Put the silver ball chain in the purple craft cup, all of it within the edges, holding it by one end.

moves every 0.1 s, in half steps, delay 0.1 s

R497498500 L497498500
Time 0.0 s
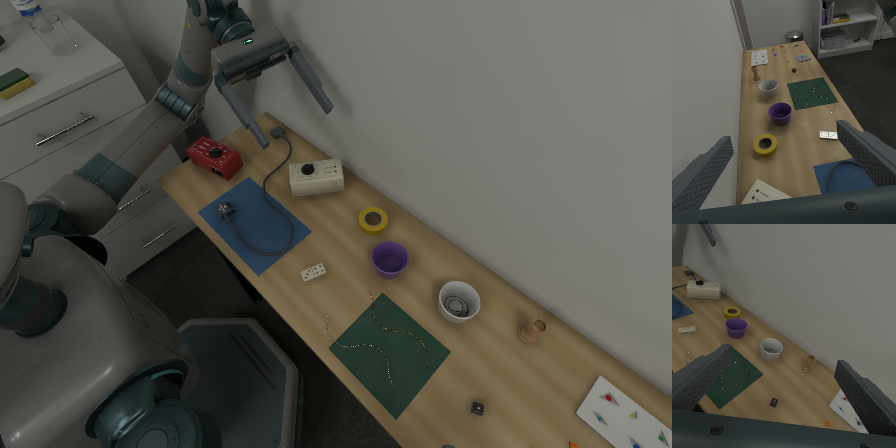C556 R540593247520545587598490482128e480624152 L481602371554551433423498437128e395633436

Le490492505
Le468472512
Le450454517
L496498499e441446517
Le448444512
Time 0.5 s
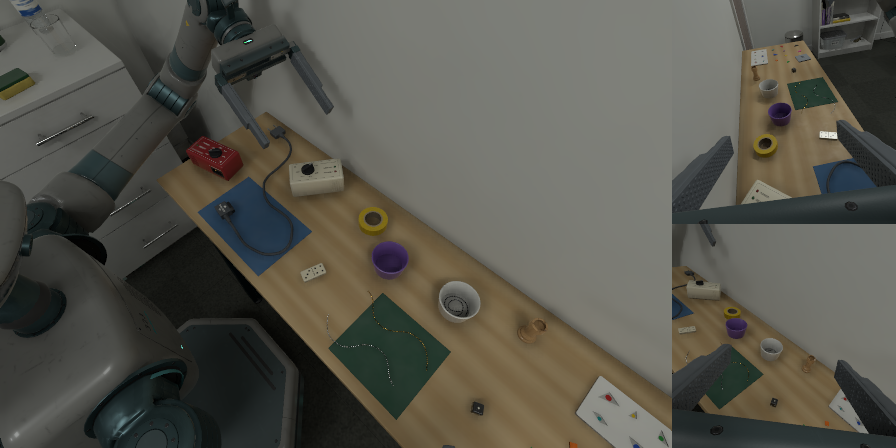C556 R540594247520545587598490482128e480624152 L481602370553551433423498437128e391630438

Le448442510
Le451442507
Le456446504
hold
hold
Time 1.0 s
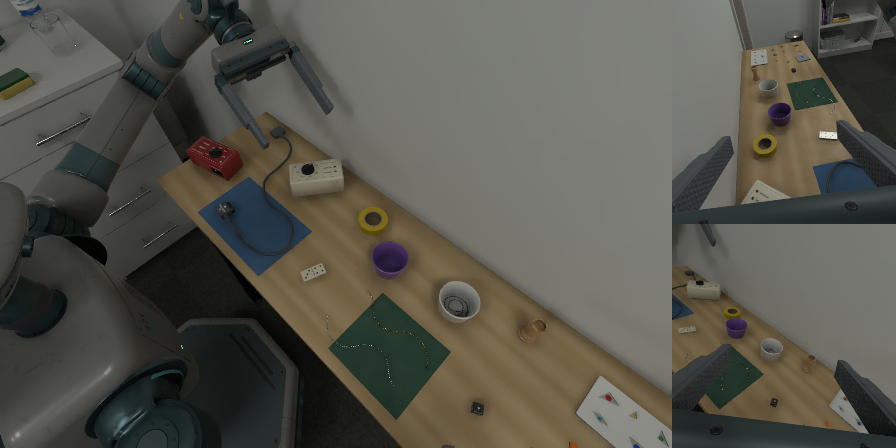C556 R540594247520545587598490482128e480624152 L481602370553551433423498437128e381617440

hold
hold
hold
L501500484500500500489
L507502469501500501477
L517508437506500503500
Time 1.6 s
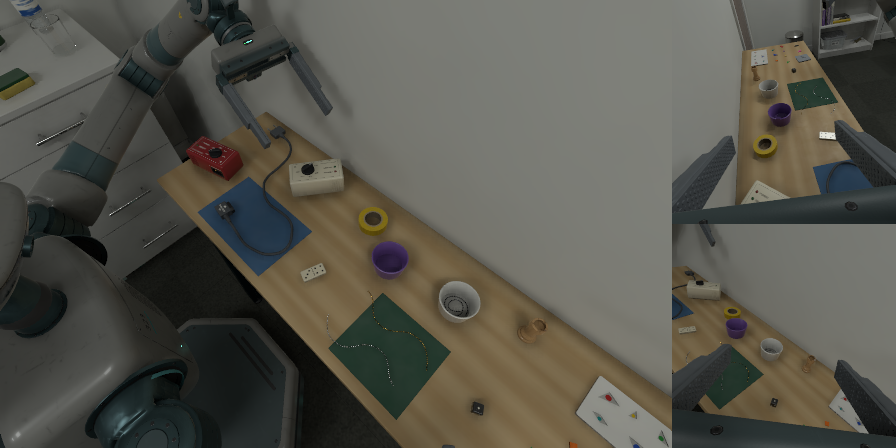C556 R540593247520545587598490482128e480624152 L481602369554551433423498437108e379615440

L524512411507500504489
L530516389509500505500
L535520378509502505489e572450465
L536522374510502507500e579444458
L536524371510500507488
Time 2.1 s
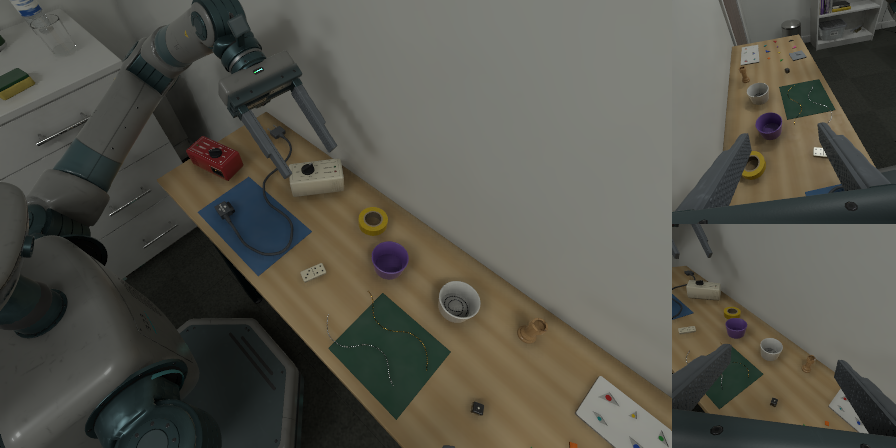C556 R540594247520545587598490482128e480624152 L487605349551557436422498437083e390609436

L536526371510500507500
L536530371509500505489
L539532373509500505500
L539536373509500505489
L539538376510500507500
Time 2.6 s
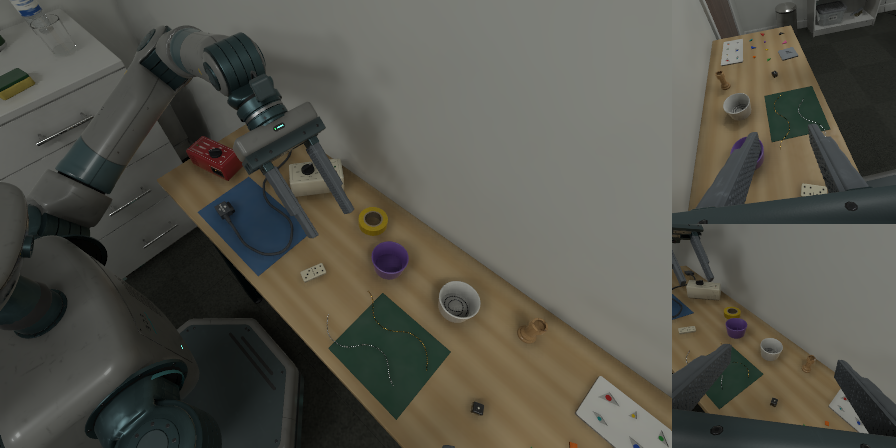C556 R540594247520545587598490482128e480624152 L496612322548564440422499437049e408597424

L539542376510502507488
L539548379510502507500
L539554382509500505489e582472404
L539562392509500505500e575478406
L538568402509500505500e571490410
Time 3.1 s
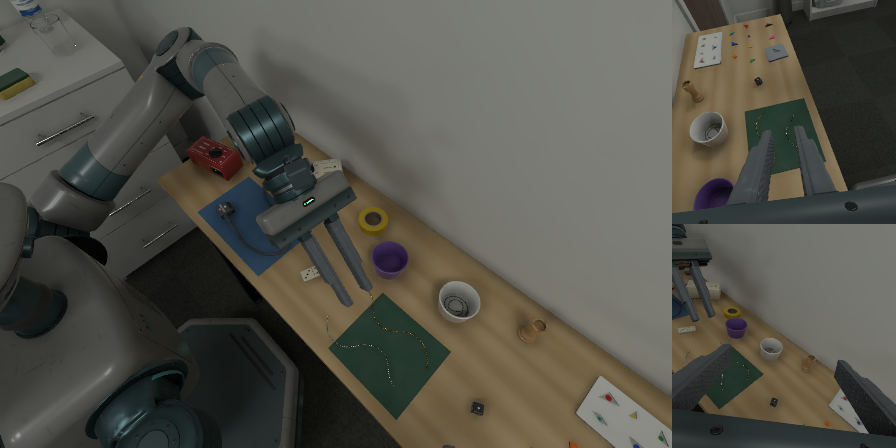C556 R540594247520545587598490482128e480624152 L505622296543571444422499438026e426590405

L533570419507500504500
L528568436507500504500
L519556458
L513538474
L505522488
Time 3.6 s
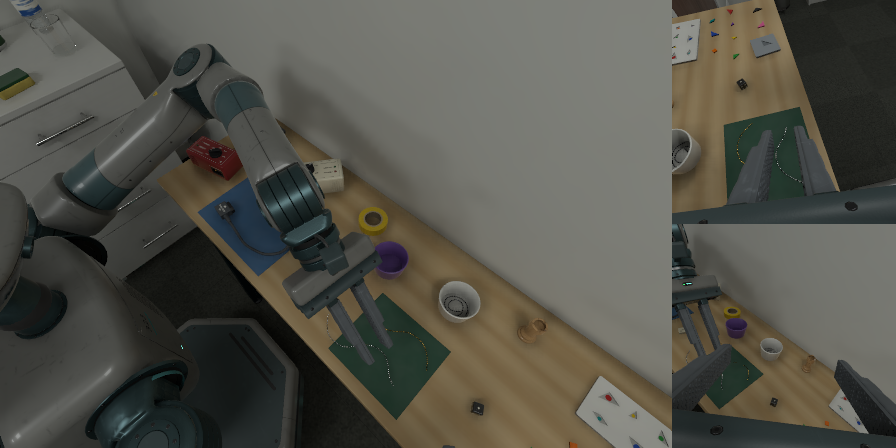C556 R540594247520545587598491482128e480624152 L511636281541575448422500438026e439589389

hold
hold
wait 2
L497498500501500501500
L500500497501500501491
L509516487
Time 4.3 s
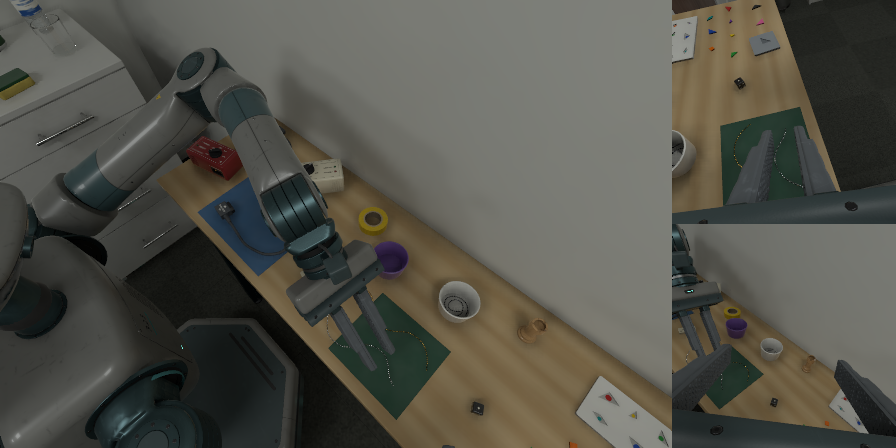C556 R540594247520545587598490482128e480624152 L512638280541575448422500438026e440591388

L520536475
L530556467
L531566466
L521560473501500499500
L511546485
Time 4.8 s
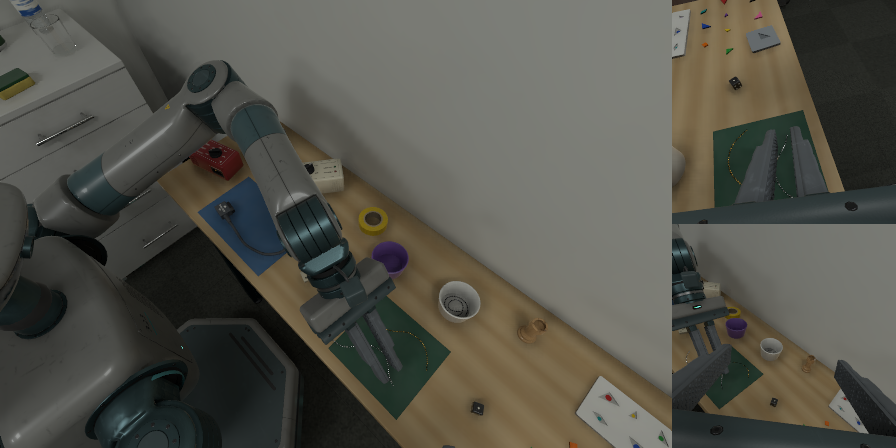C556 R540594247520545587598491482128e480624152 L516646275540576449421500438017e445595383

L503526494
hold
hold
hold
hold
L499502499
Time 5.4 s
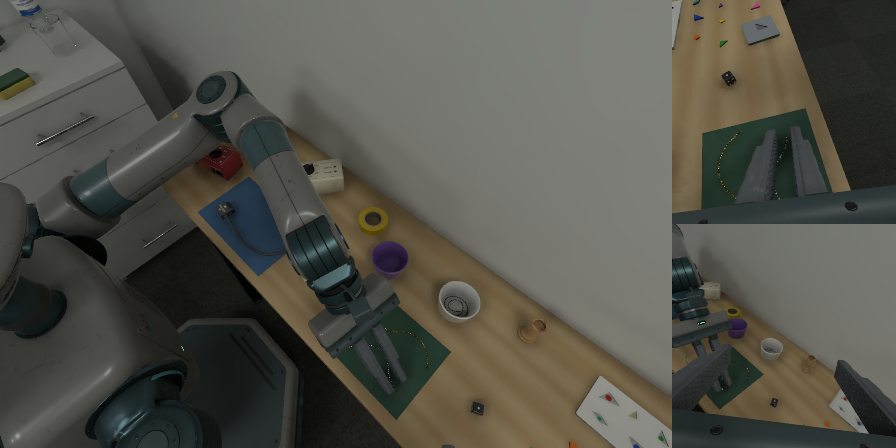C556 R540594247520545587598490482128e480624152 L518653273541576449422500438017e447597381

L499502499500500500483
hold
hold
L500504500
L499502501
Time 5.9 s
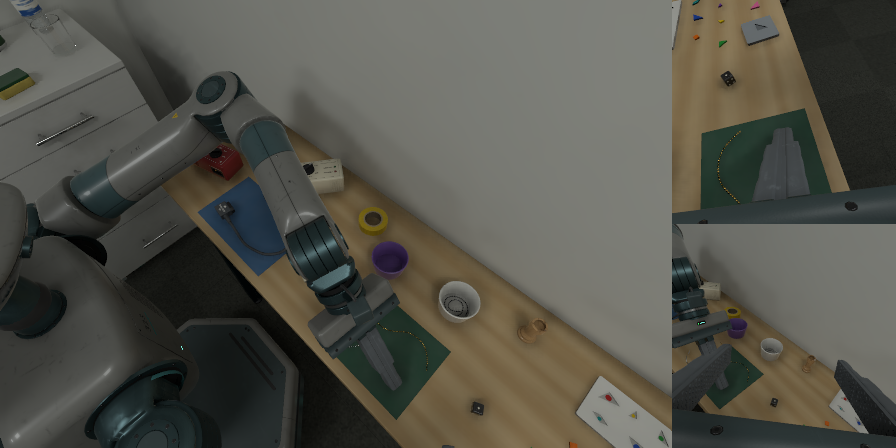C556 R540594247520545587598490482128e480624152 L518653273540576449421500438000e447598381

L495492506
L489478512
L476456524
L463436534500498500500
L453418546500496500500
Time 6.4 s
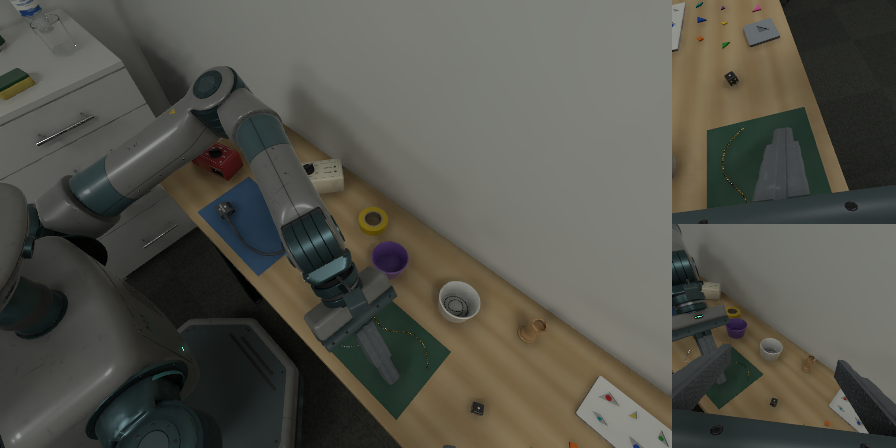C556 R540594247520545587598491482128e480624152 L516649276541576449422500438000e445596383

L447406552500494500500
L443400557500494500500
L443398557500492500500
L442398558501490501500
L443398559501490501500e431442535
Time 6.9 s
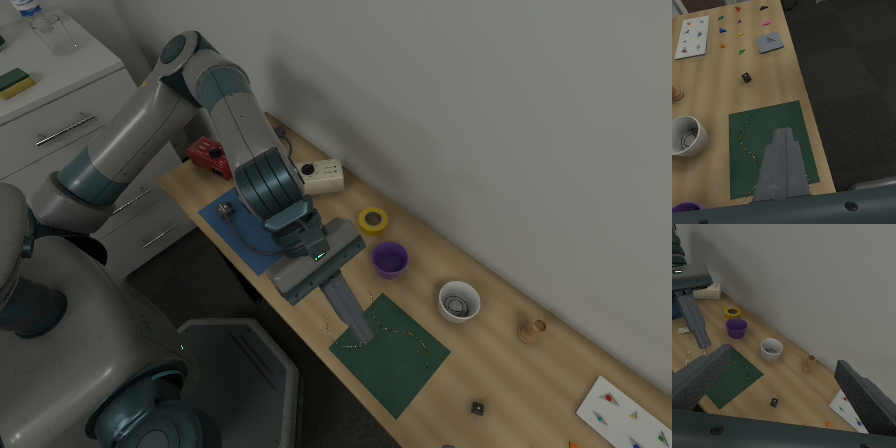C556 R540594247520545587598491482128e480624152 L505629287543576451425500434000e434585393

L445398561501490501500e431446532
L451398561499490501500e434452532
L465398560499490501500
L486398560500490500500
L513402557500490500500
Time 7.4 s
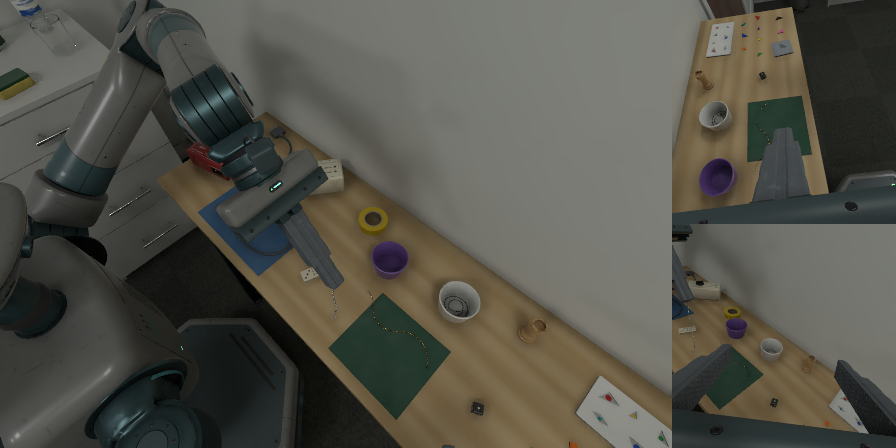C556 R540593247520545587598491482128e480624152 L496608300546576454430500429000e420574400

L537408558501490501500
L560424562501490501500
L574442567500488500500
L580464570500488500500
L580480570500488500500
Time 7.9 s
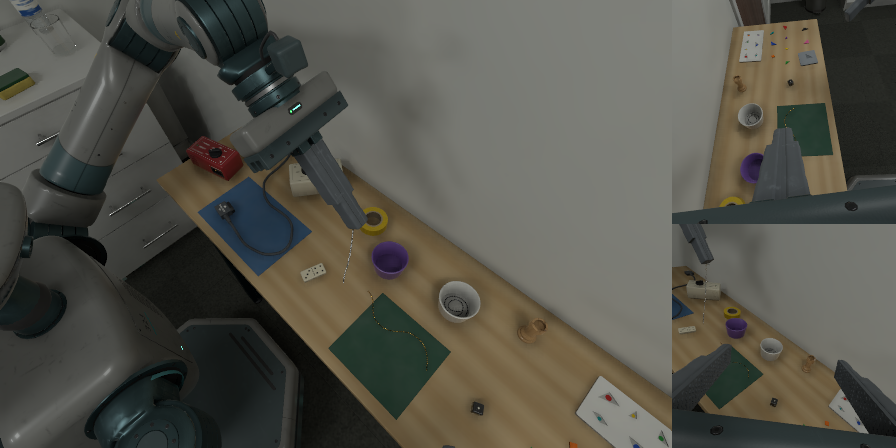C556 R540594247520545587598490482128e480624152 L506592313549577458436499423000e418570399

L571492562501490499500
L561498552501490499500
L544498540501490499500
L531498528501490499500
L516498518
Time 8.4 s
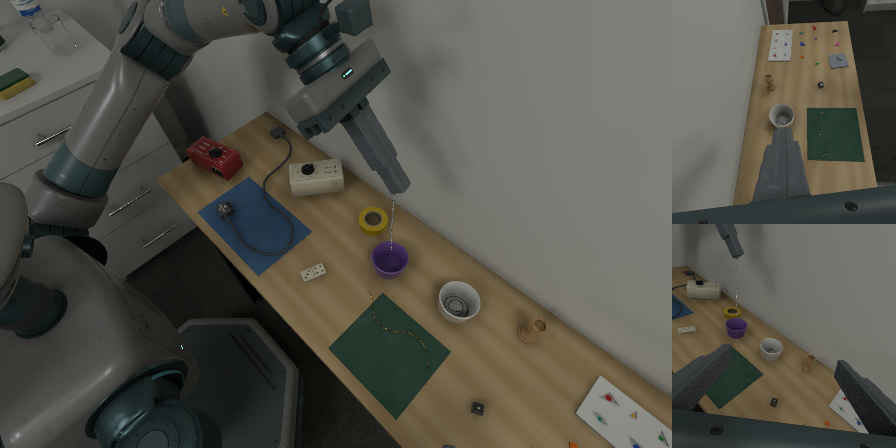C556 R540594247520545587598491482128e480624152 L520590325551577462441499419000e422573396

hold
L502498504
L499498501499498499500
hold
hold
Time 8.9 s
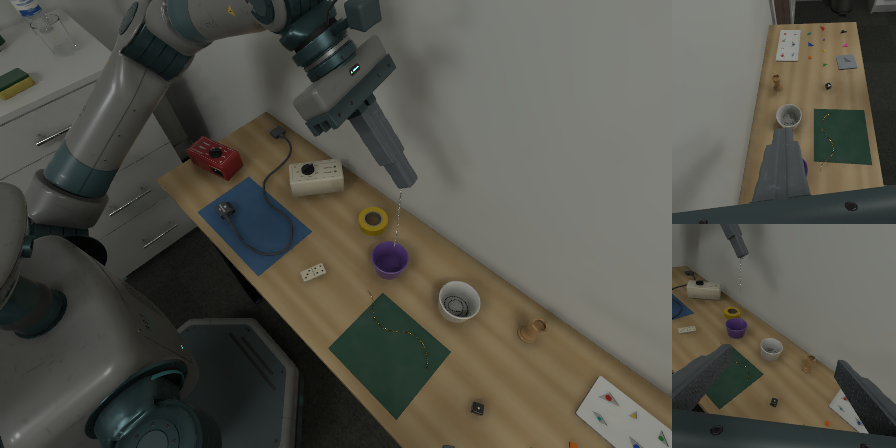C556 R540594247520545587598490482128e480624152 L522590326553577464443500418000e423573396

hold
hold
hold
L496496499
hold
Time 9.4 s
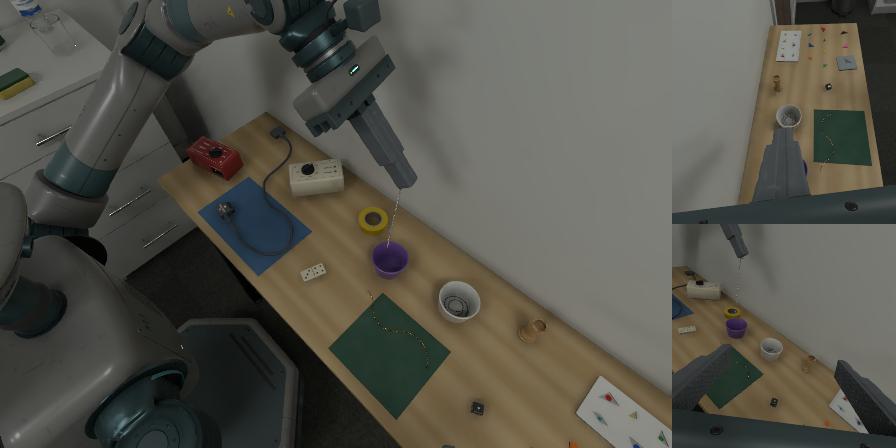C556 R540594247520545587598491482128e480624152 L522590326553576463444500417000e422573396

L494496500
L494496500
hold
hold
hold
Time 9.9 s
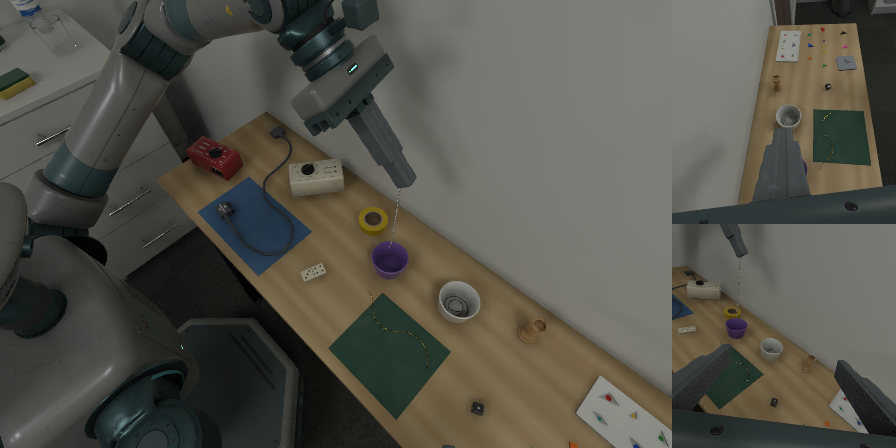C556 R540594247520545587598490482128e480624152 L522590326553576463444500417000e422573396

hold
hold
L497518500
L497540500
L499568501
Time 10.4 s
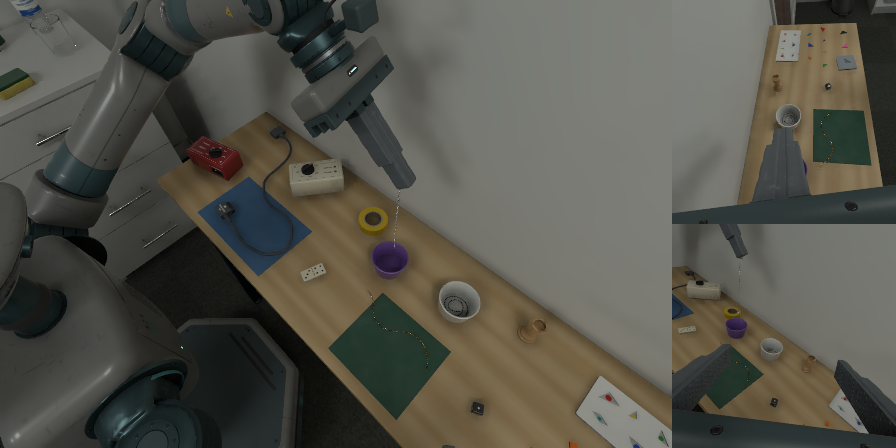C556 R540594247520545587598490482128e480624152 L522591326553576464444500417000e422573396

L499586501
L499596501
L497602500
L496602499
L497602500e505542524
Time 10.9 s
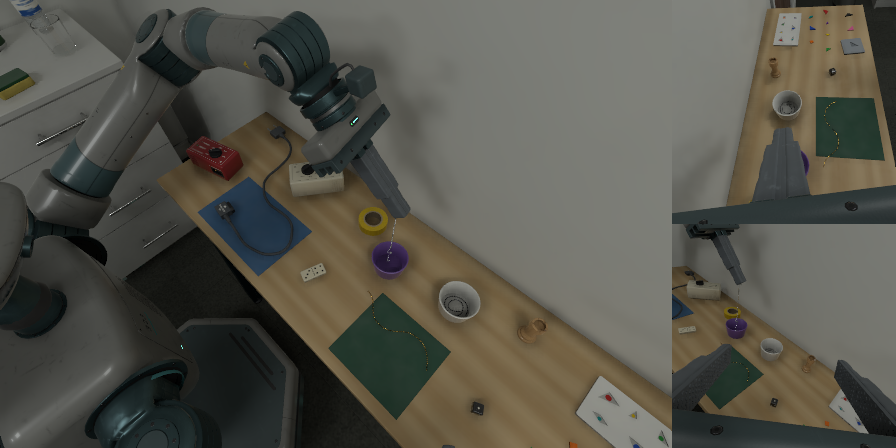C556 R540594247520545587598491482128e480624152 L522610326553576464444500417000e423581403

L497602500e505540521
L497604500
L497602500
L497600500
L497592500
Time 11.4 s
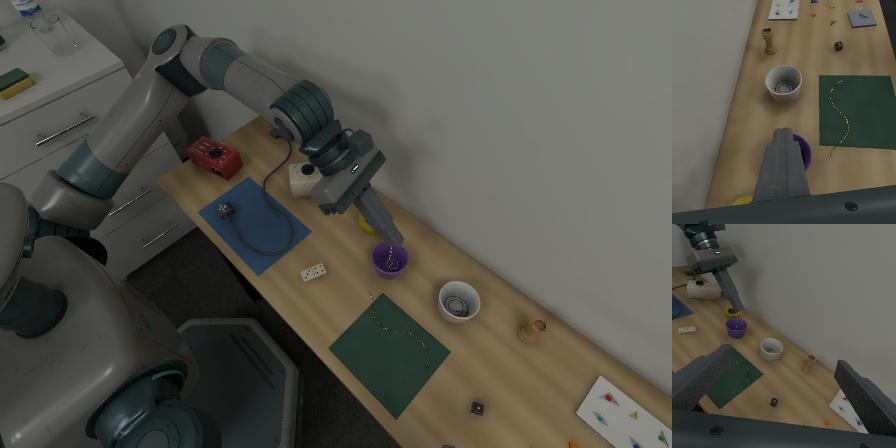C556 R540594247520545587598490482128e480624152 L522633326553576463444500417000e424590408

L497582500
L497562500
L497542500
L497522500
hold
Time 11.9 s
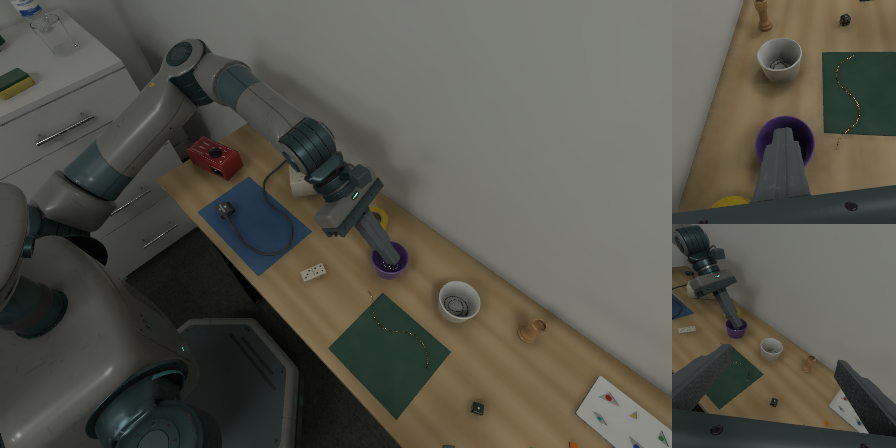C556 R540594247520545587598491482128e480624152 L522647326553576463444500417000e425598411

hold
hold
hold
L497498500500500500513
hold
hold
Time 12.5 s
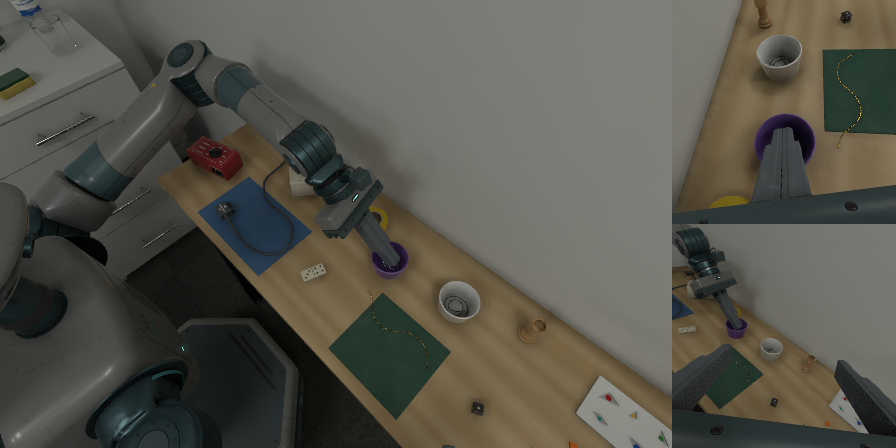C556 R540594247520545587598490482128e480624152 L522648326553576463444500417012e425599411

hold
L493490502
L489476506
L479454511
L468430520
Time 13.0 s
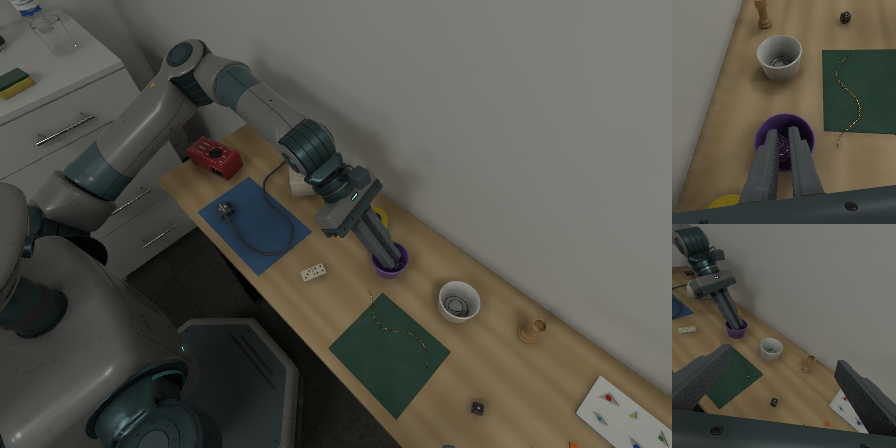C556 R540594247520545587598491482128e480624152 L522647326553576463444500417013e425598411

L457412526
L449404532
L449410532500500500540
L453424531501500501540e455462514
L464444522500500500540
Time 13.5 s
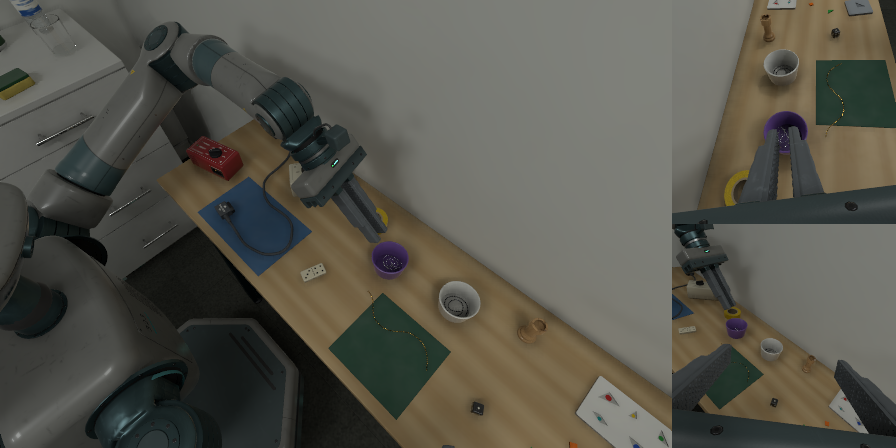C556 R540594247520545587598490482128e480624152 L514630332553576464444500417024e416591415

L478468512500502500517
hold
hold
hold
hold
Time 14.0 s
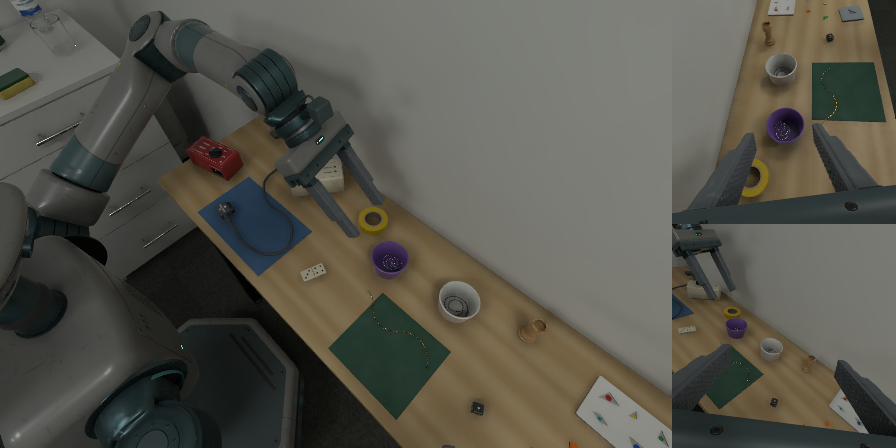C556 R540594247520545587598491482128e480624152 L509624335553576463443500418070e412587416

hold
hold
hold
hold
hold
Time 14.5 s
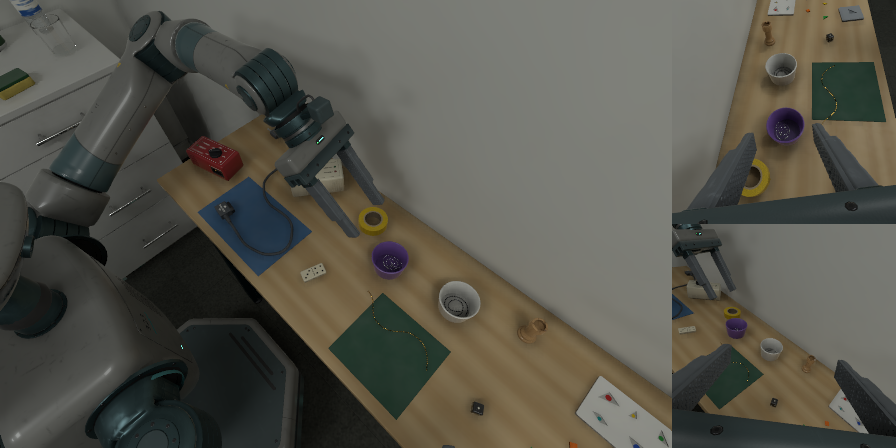C556 R540594247520545587598490482128e480624152 L509624335553576463443500418070e412587416

hold
hold
hold
hold
hold
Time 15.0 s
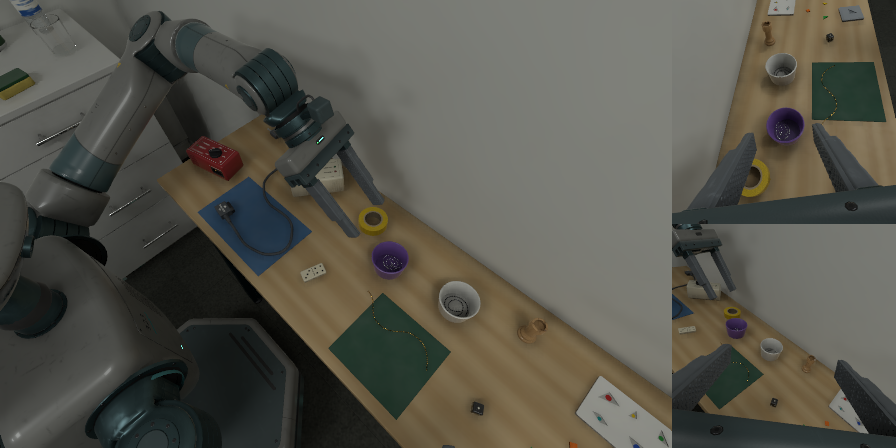C556 R540594247520545587598490482128e480624152 L509624335553576463443500418070e412587416

done
